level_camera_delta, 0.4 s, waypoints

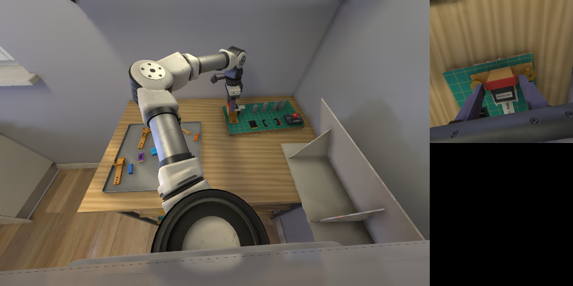R 80 480 586, 0 100 0, -14 0 99, 59. Base. Head -3 54. Camera 570, 0 81 58, 100 0 0

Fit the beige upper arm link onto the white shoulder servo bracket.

R458468478500511500500 B500500500
